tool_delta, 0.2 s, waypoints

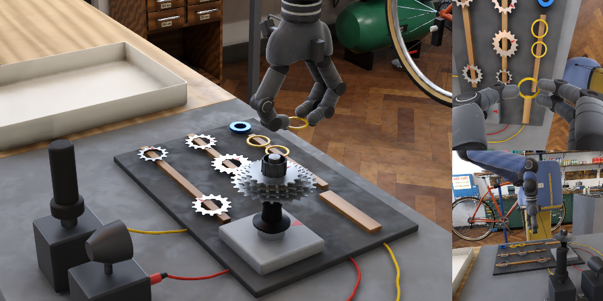R 116 516 1058, 1 100 0, 82 0 57, 28, tips 0 -25 158, 15 25 160, -15 25 160. Camera 630, 0 47 88, 100 -1 0

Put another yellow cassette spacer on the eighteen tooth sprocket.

R438431445500500498485t500501499i500498499m500499500
